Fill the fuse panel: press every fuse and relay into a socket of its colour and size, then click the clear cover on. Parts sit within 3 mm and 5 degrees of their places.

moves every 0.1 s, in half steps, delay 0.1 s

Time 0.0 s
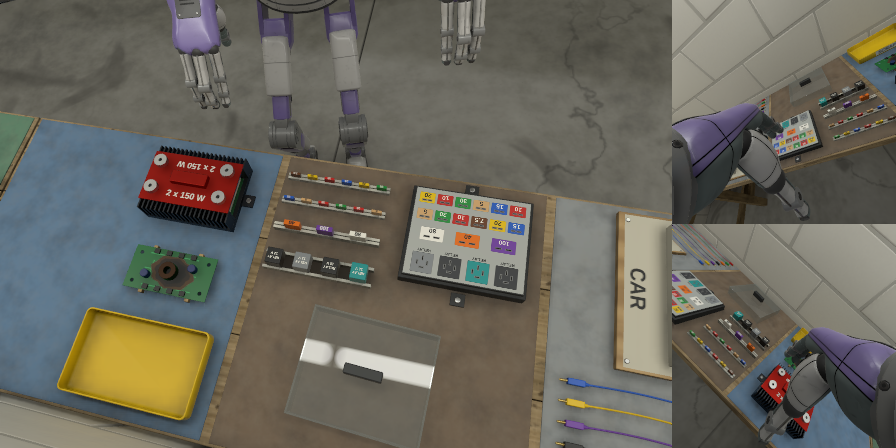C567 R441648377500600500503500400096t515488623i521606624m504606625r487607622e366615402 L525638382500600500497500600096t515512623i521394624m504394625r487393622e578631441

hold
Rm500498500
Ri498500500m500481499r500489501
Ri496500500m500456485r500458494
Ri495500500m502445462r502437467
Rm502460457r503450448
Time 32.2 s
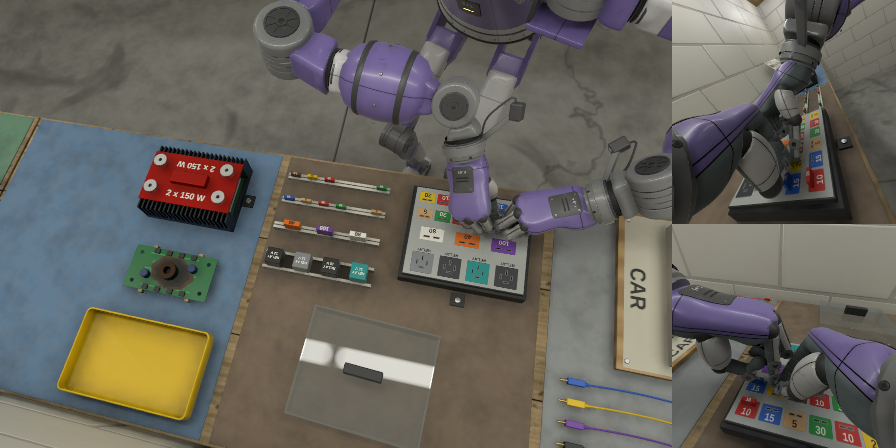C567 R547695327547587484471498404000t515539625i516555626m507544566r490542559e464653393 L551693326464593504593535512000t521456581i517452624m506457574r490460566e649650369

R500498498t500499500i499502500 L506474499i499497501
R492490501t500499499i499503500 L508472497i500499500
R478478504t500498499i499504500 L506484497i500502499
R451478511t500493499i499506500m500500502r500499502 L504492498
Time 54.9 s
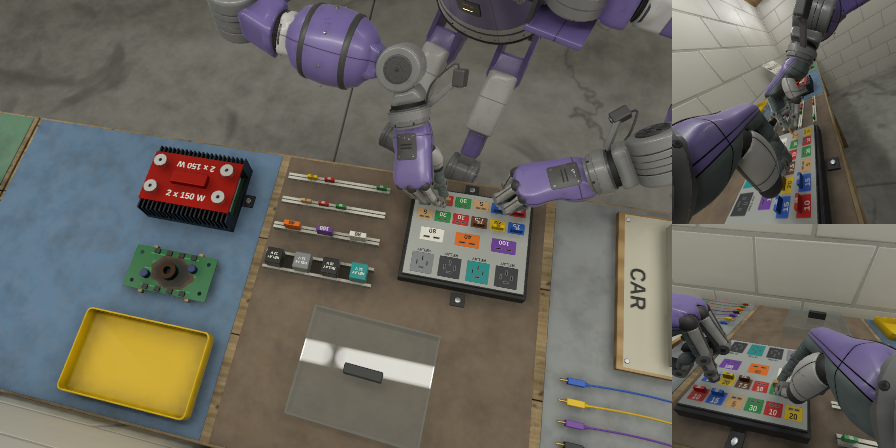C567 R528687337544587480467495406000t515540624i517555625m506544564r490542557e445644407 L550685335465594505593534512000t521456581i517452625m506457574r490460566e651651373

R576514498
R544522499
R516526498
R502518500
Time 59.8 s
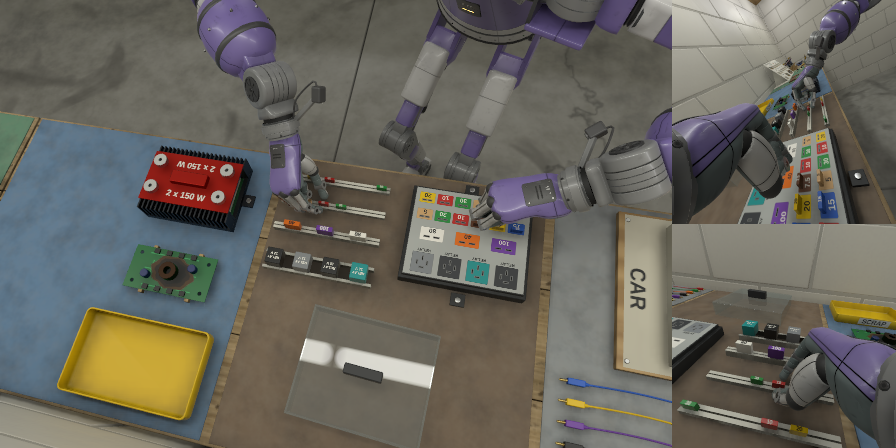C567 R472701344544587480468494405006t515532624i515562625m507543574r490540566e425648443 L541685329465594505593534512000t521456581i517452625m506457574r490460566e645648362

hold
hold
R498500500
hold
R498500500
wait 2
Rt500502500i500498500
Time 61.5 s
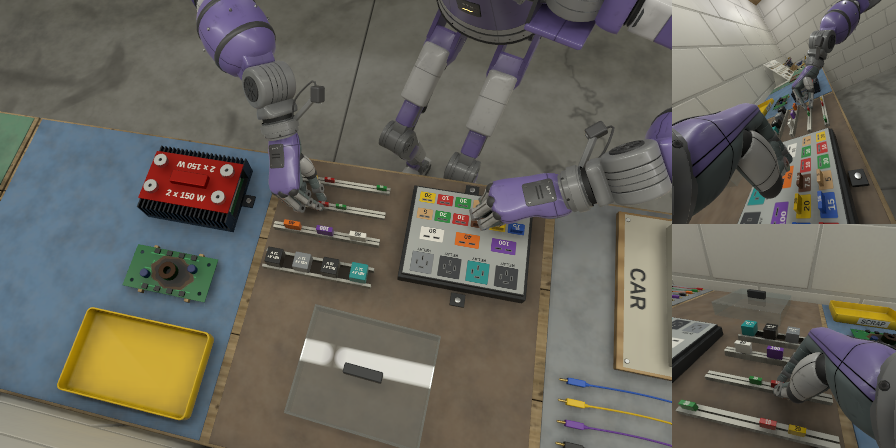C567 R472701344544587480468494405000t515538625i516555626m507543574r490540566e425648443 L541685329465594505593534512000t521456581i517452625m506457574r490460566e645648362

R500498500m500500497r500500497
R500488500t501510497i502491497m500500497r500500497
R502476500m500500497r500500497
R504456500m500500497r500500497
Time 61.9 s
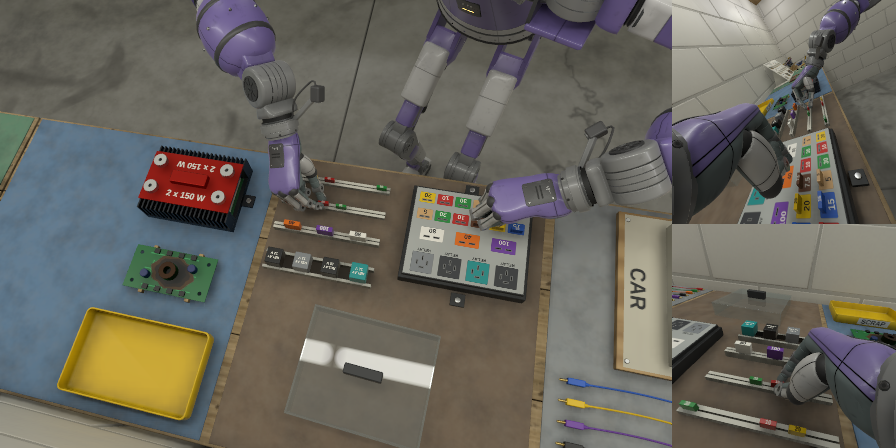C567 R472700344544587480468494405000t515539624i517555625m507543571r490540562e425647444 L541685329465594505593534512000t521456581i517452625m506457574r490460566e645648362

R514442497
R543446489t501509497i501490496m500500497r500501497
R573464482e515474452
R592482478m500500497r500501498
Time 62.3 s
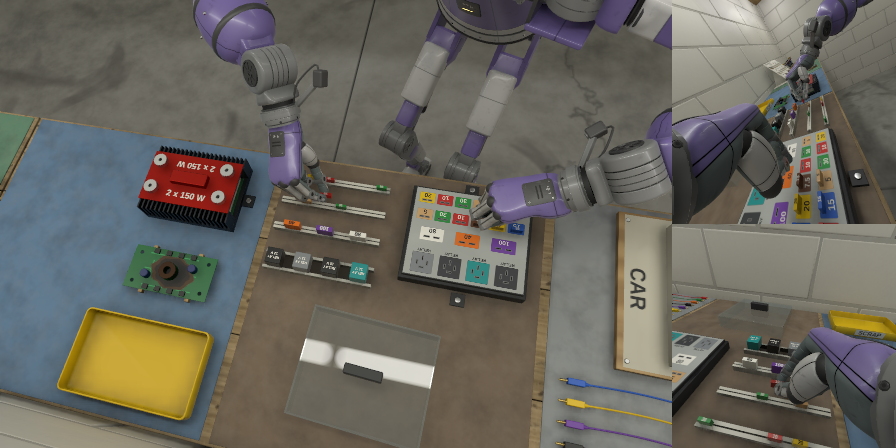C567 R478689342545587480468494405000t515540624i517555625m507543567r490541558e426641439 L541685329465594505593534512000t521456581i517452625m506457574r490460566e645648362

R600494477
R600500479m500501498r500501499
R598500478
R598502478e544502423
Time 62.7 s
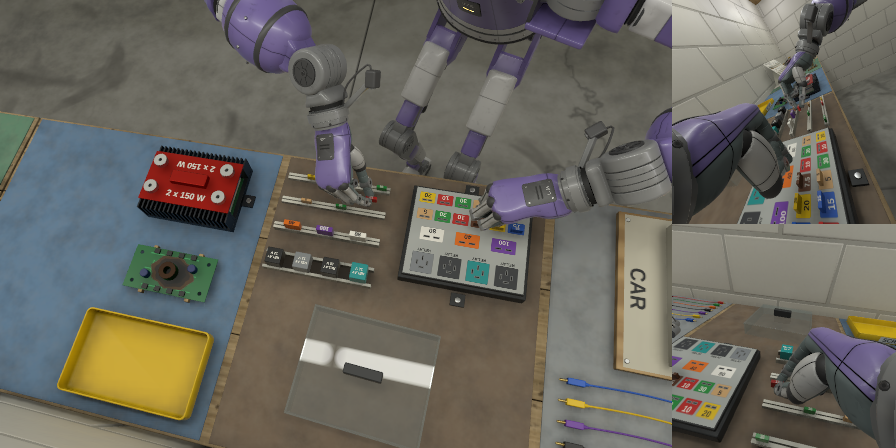C567 R497687338544587480468494405000t515540624i517555625m507544565r490542557e431641427 L541686329465594505593534512000t521456581i517452625m506457574r490460566e645648362

R600500477m500501498r500501499e552498422
R598498478e559496425
R594500478
R579510484
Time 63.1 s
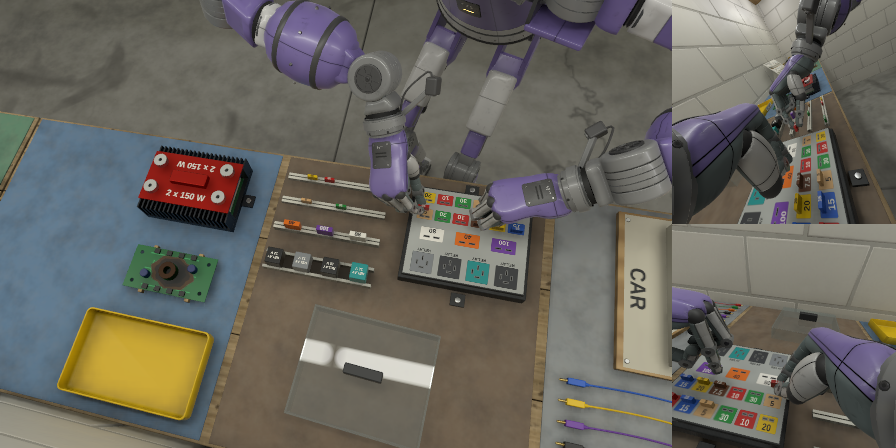C567 R521687333544587480468494405000t515540624i517555625m507545562r490543556e446641406 L541685329465594505593534512000t521456581i517452625m506457574r490460566e645648362

R565518487
R537522492
R512524497
R500516500
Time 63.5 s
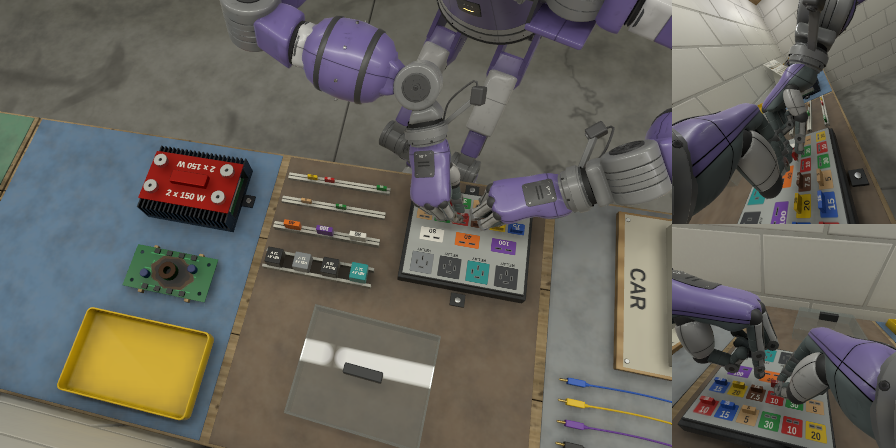C567 R532690331544587480468494405000t515540624i517555625m507545562r490543556e452644400 L541685328465594505593534512000t521456581i517452625m506457574r490460566e645648362

hold
hold
R500502500504504500500 L488508503
R500502500508506497500 L479516506
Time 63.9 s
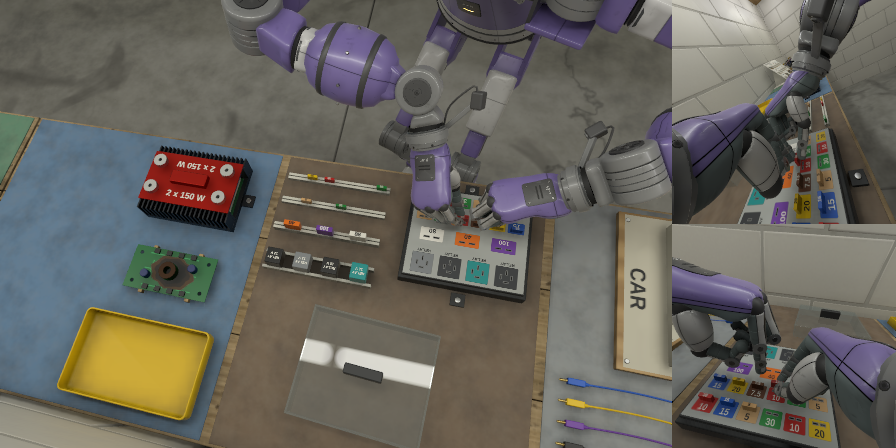C567 R532692331544587480468495406000t515540624i517555625m507545562r490543556e453645400 L541686329465594505593534513000t521456581i517452625m506457574r490460566e644648362

R498502500 L478518504
R498504500502500500500 L482518504
R500506500 L490516503
R500506500 L496514502
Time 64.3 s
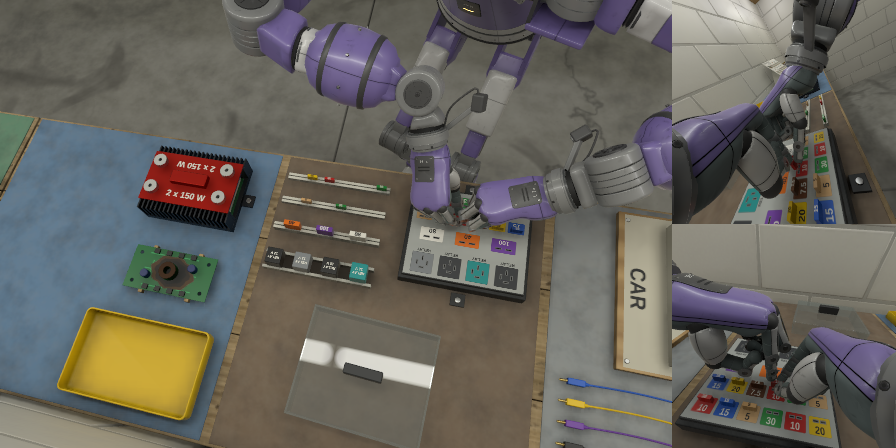C567 R532693331545587482466498406000t515540624i517555625m507545562r490543556e453645400 L537689329465594505593534512000t521456581i517452625m506457574r490460566e642648359

R500504500 L500516500
R500504500 L500518500
R500506500 L500520502
L500526502
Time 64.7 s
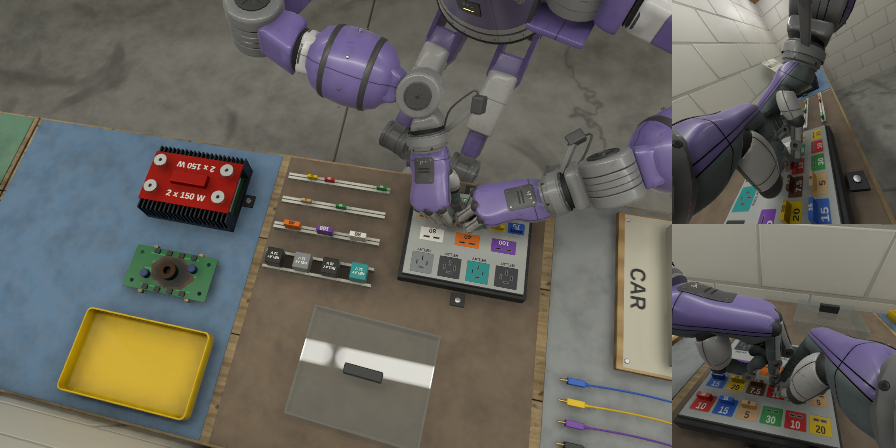C567 R532694331545588482466498406000t515540624i517555625m507545562r490543556e453646400 L536692330465593505593535512000t521456581i517452624m506457574r490460566e642649359

R500504498t503509497 L500530502
R500504498 L500534502
R500500498 L500530502
hold
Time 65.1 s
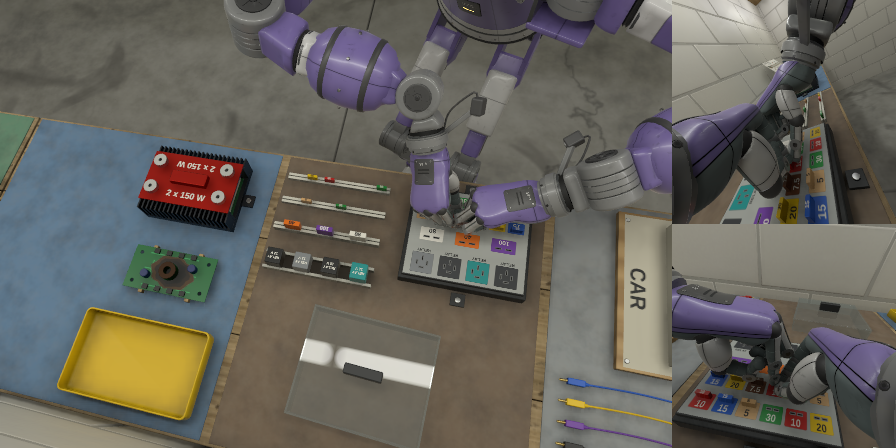C567 R532695331545588482466498406000t515540624i517555625m507545562r490543556e453646400 L536693330464593504593536513000t521456581i517453624m506457574r490460566e642649359

hold
Rt502507498i501492498 L500512500
Rt500502499i500497499 L500496500
R500498498t500499500i500501500 L502482498
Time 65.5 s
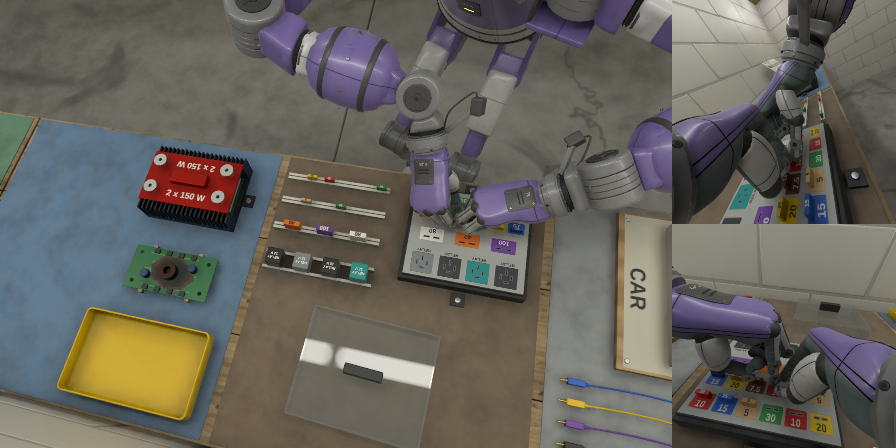C567 R532695331545588482466498406000t515539624i516555626m507545562r490543556e453646400 L536693330465593505593534513000t521456581i517452625m506457574r490460566e642649359

R498494500t500499500i500502500 L508470497
R491482507t500499500i500502500 L510474499
R475476515t501498500i500503500 L508484499
R449482530t500495500i499504500m500500502r500499502 L508486501
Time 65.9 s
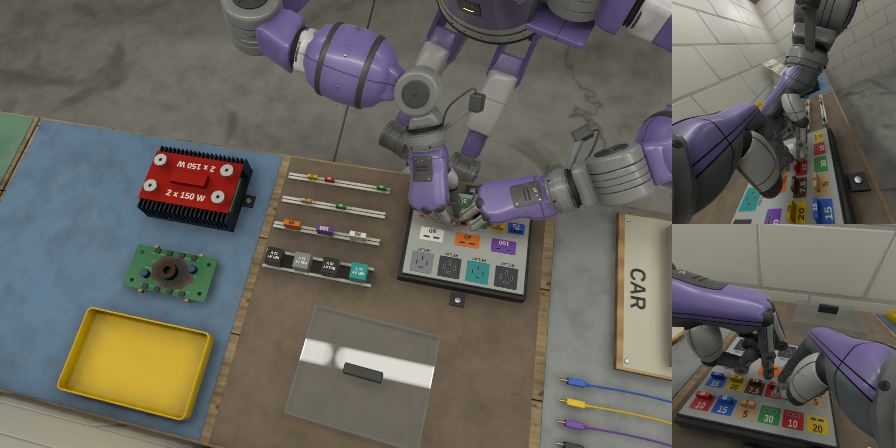C567 R530692332545587482466498406000t515537624i516558626m507545562r490543556e451644402 L538688329465594505593534512000t521456581i517452625m506457574r490460566e643648360

R426494544498498500500i499504500m500497504r500499505e438488563 L508486503
R413500553496498500500m500499505r500497506 L511488509
R413504555496498500500t500498500m500499508r500498506 L512492517
R413510555498498502500r500499505 L512498519
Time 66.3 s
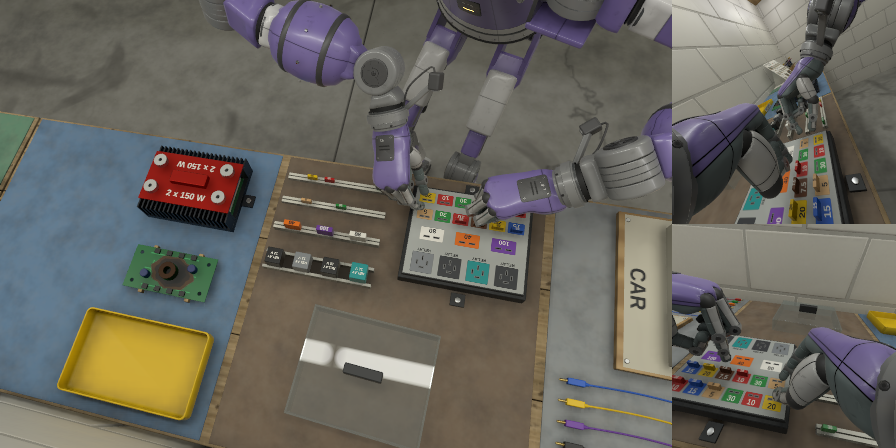C567 R512691342545587480467495406005t515533624i516562626m507543568r490540562e436644418 L540685331465594505593534512000t521456581i517452625m506457574r490460566e645648363

R419516551498498502500m499500505r500500504 L510500519
R443530534500498500500 L508500517e509508513
R468544519m500500502e484522536 L508500515e508508515
R489540507 L507502511e507504511
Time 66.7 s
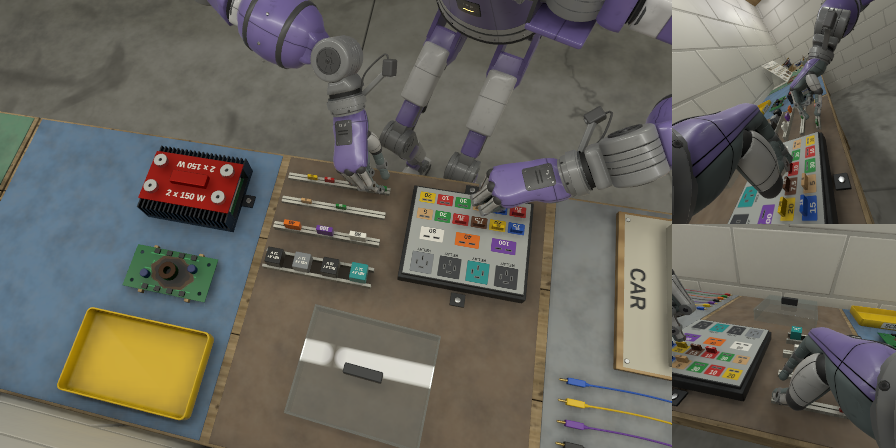C567 R500696350545587480468494405005t515532624i516562626m506543573r490540566e429646431 L542685335465594505593534512000t521456581i517452625m506457574r490460566e647649366

R496526500 L505502508e505500510
R500516500 Le502502504
hold
L500500500
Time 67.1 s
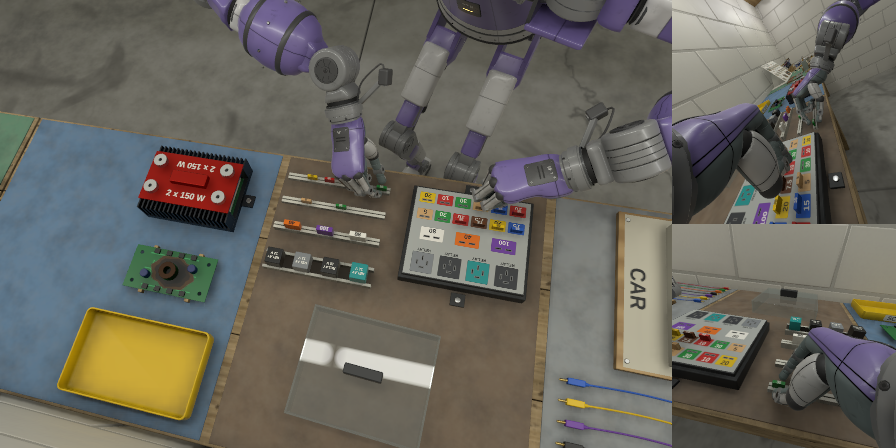C567 R499701351545587480468495405005t515532624i516562626m507543574r490540566e428650432 L543686336465594505593534512000t521456581i517452625m506457574r490460566e648649367

hold
hold
R498498500500498500500
R496498500
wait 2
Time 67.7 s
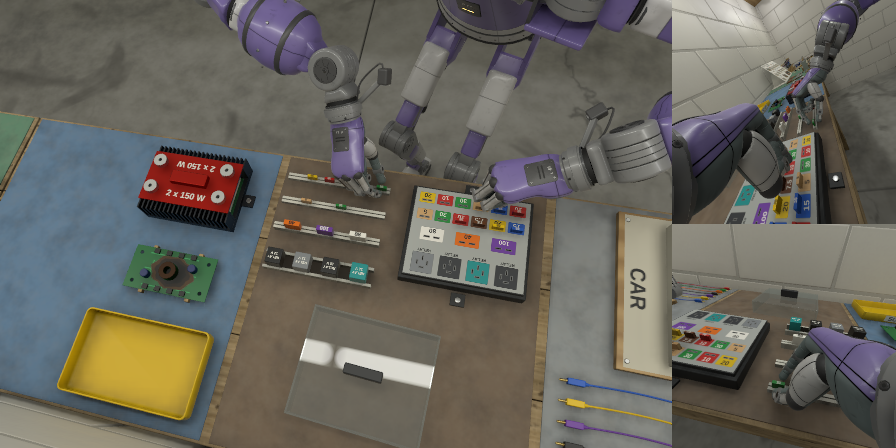C567 R499701351545587480469495405005t515532624i516562626m507543574r490540566e428649433 L543686336465594505593534512000t521456581i517452625m506457574r490460566e648649367

hold
Rt500504500i500495500
hold
Rt500504500i501494500
Rt500504500i501494500
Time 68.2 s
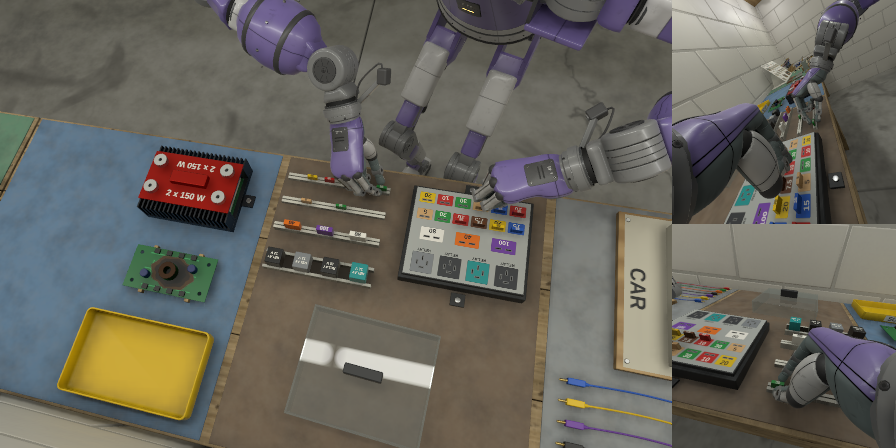C567 R499701351545587480469495405000t515535624i516557626m507543574r490540566e428649433 L543686336465594505593534512000t521456581i517452625m506457574r490460566e648649367

Rt500504500i501494500
Rt500504500
Rt501503499i501494498
Rt501508497i501491497m500500497r500501498
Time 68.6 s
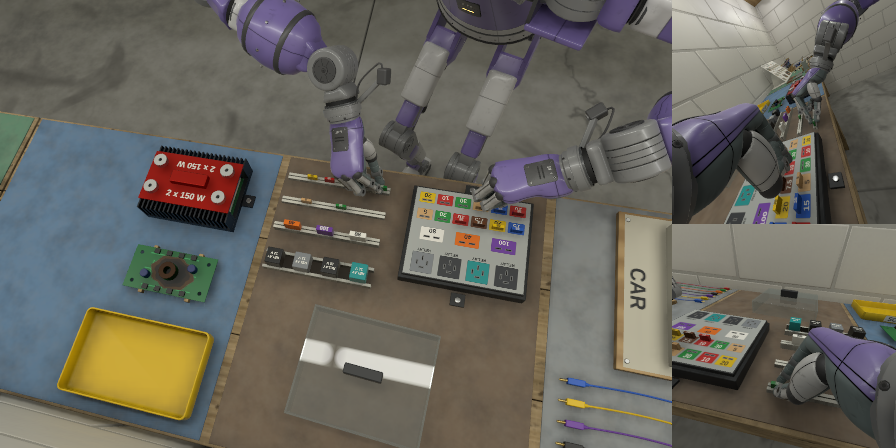C567 R499701351545587480469495405000t515537625i517553626m507543574r490540566e428649433 L543686336465594505593534512000t521456581i517452625m506457574r490460566e648649367

Rt501511496i501490496r500500497
Ri501493497m500500497r500500497
R500496500t501511496i501493497m500500497r500500497
R500484502m500500497r500500497
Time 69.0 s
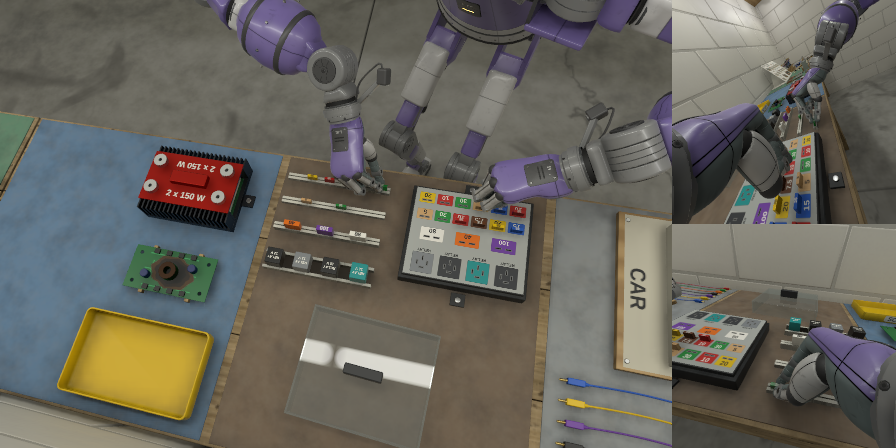C567 R499700350545587480469495405000t515536625i517551625m507543570r490540562e428649433 L543686336465594505593534512000t521456581i517452625m506457574r490460566e648649367

R502468500
R504452500t502511496i501494497m500500497r500500497
R523444492
R552452480i501495498m500500497r500501497
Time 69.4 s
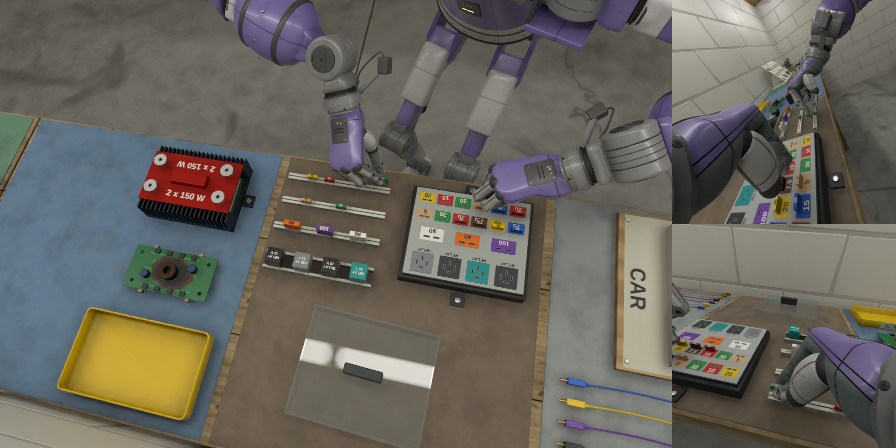C567 R501691350545587480469494405000t515535624i517550625m507543567r490541559e429643431 L543686336465594505593534512000t521456581i517452625m506457574r490460566e648649367

R575470472e538480426
R587486469500502500500m500501498e551484414
R593498468t502512497m500501498r500501499
R591502468
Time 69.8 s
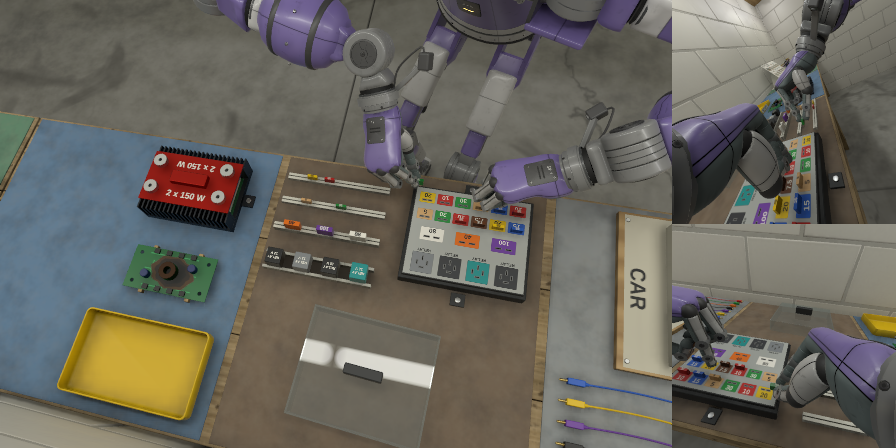C567 R516687345544587480468495405000t515535624i517550625m507544564r490541557e436640418 L543686336465594505593534512000t521456581i517452625m506457574r490460566e648649367

R583506471
R566512475
R544520483
R519524494
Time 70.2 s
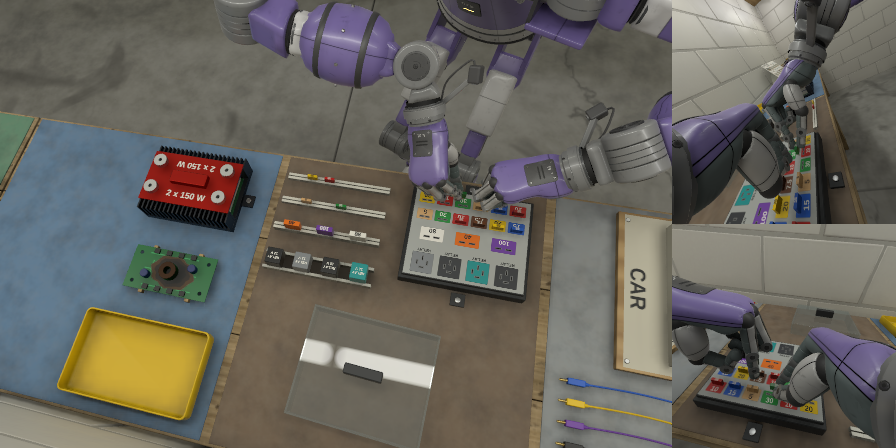C567 R534690338544587480468495405000t515535625i517550625m507544563r490542556e451643402 L543686336465594505593534512000t521456581i517452625m506457574r490460566e648649367

R504520500
hold
hold
hold
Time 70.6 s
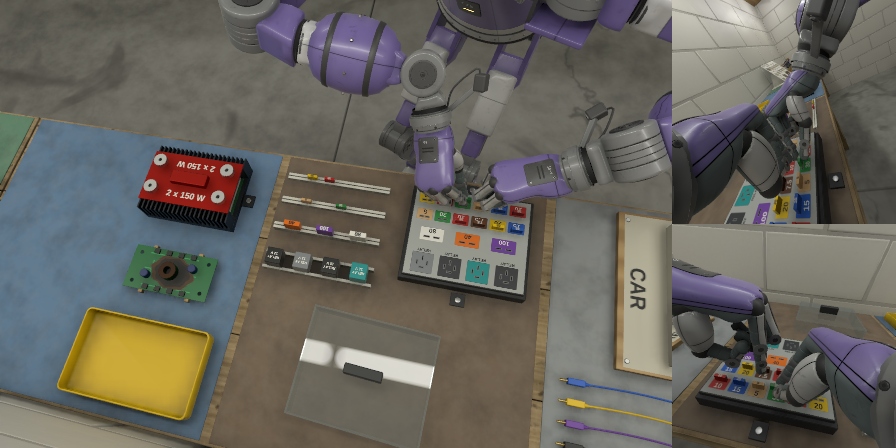C567 R534692338545587480468495405000t515535625i517550625m507544563r490542556e451645401 L543686336465594505593534512000t521456581i517452625m506457574r490460566e648649367

R495502494515504494500 L488506503
R493504491529506489500 L477514506
R495502490521502492500 L477518506
R498502496508500497500t503513496i501496498m500501499r500501499 L484518504
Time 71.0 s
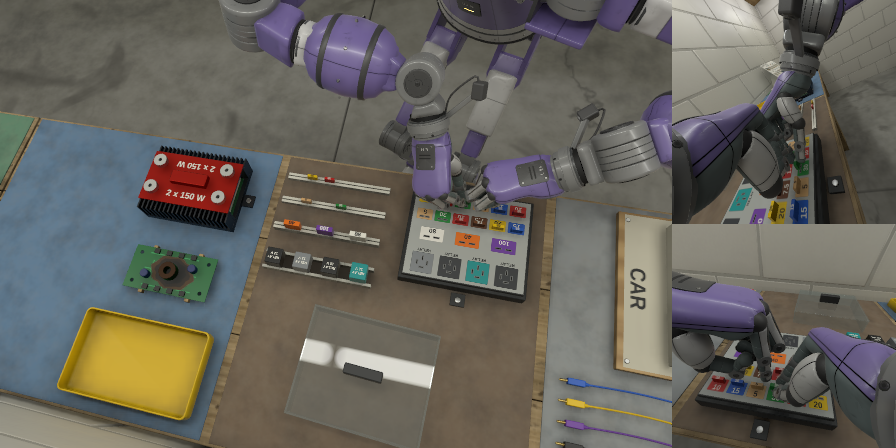C567 R533693337549587491466509406000t515535625i517550625m507544563r490542556e452644401 L539688337465594505593534512000t521456581i517452625m506457574r490460566e646649364

R500502500 L492516503
R500504500 L496514500
R500506500 L498516500
R500506500 L500518502
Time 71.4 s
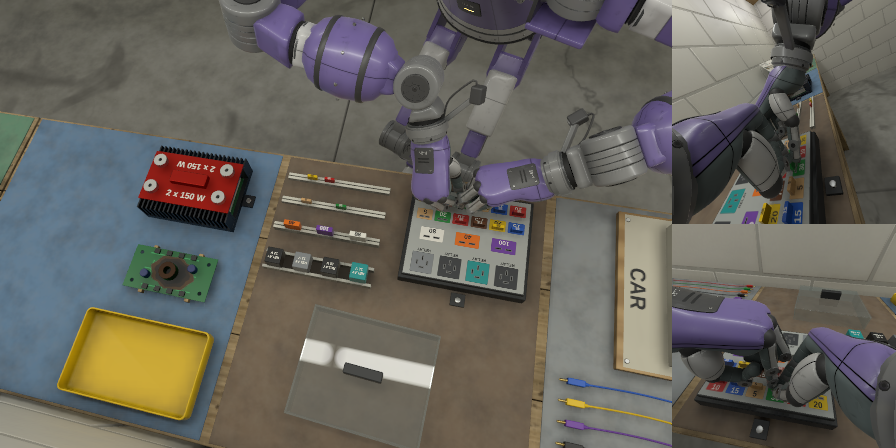C567 R533693337549587491466510407000t515535625i517550625m507545562r490543555e452644401 L538691337465594505593534512000t521456581i517452625m506457574r490460566e646649363

R500506500 L500520502
L500524502
R500504498 L500530502
R500506498e500494500 L500534504
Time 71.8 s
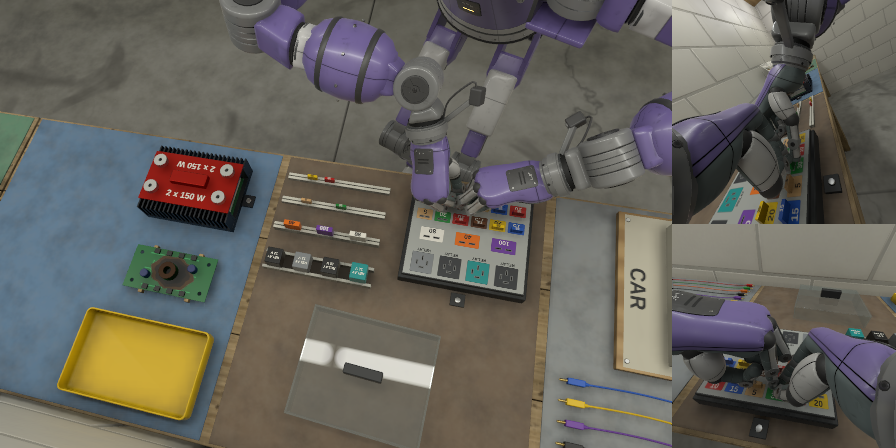C567 R533695338549587491466510407000t515536625i517551625m507545562r490543555e452645401 L538692338464593504593535512000t521456581i517452625m506457574r490460566e646649363

Re500494500 L500530504
hold
hold
hold
hold
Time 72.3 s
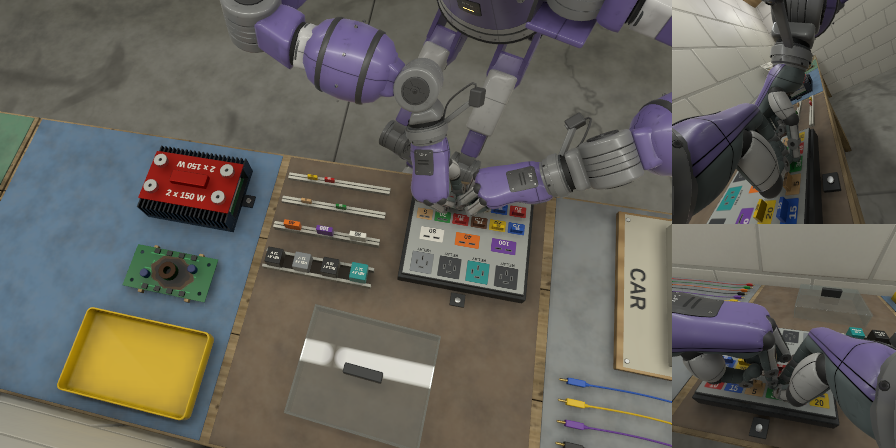C567 R533695338549587491466510407000t515536625i517551625m507545562r490543555e452644401 L538693338463593504592536513000t521456581i517453624m506457574r490460566e646649364

Rt503510497i500497499 L500512502
Rt501503499i500499500 L500496500
R500496498t500499500i500501500 L502482498
R496492498t500499500i500502501 L508470497
R486482501t500499500 L510474499
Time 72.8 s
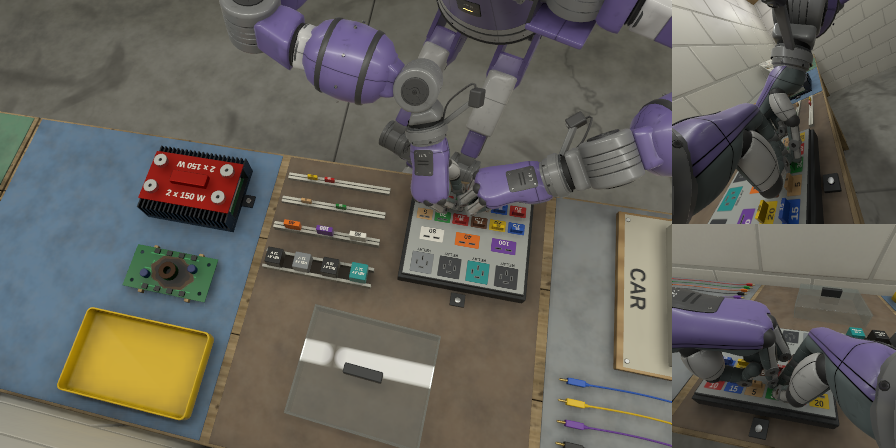C567 R533695337549587491466510407000t515534625i517551626m507545562r490543555e452644401 L538691337465594505593534512000t521456581i517452625m506457574r490460566e646649364

R468476503t500499500i499504501 L506484499
R438482506496500500500t500495499i499508501m500499502r500499502 L504488498
R410492509492498503500t500494499i498512500m500498506r500499505 L503486494
R397500511490498503500t500497500m500498507r500499506 L497488490
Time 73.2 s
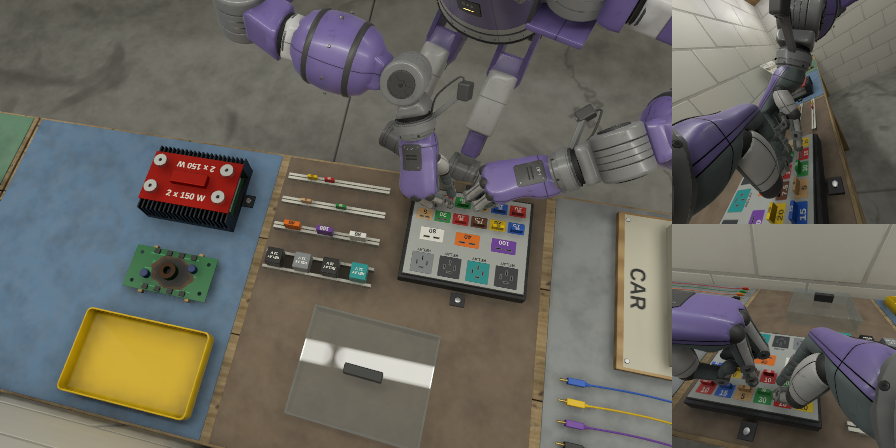C567 R526691338549587490466508407002t515532625i517553626m507545563r490543556e447642406 L540687337465594505593534512000t521456581i517452625m506457574r490460566e647649365

R393502511490498503500t500501500i499506499m500499507r500499505 L489492487
R393504511490498505500t500503500m500499504r500499505e448500580 L484496484
R395504511490498505500t500503500m500500502r500499504e454498581 L484500484
R393506511490498505500m500500502r500499503e462504578 L484500486
